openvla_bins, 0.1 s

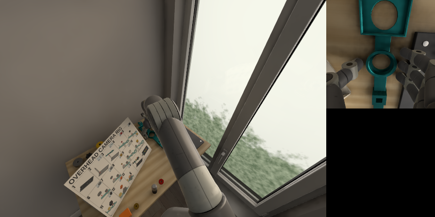R -89 192 1017, 0 76 65, 75 -43 50, 74, tips 0 -49 176, 30 48 178, 0 48 178, -30 47 178. Base. Camera 831, 0 -76 -65

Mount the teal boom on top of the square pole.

128 128 128 128 128 128 116 128 132 128 128 125 128 128 125 128 128 125 128 128 128 128
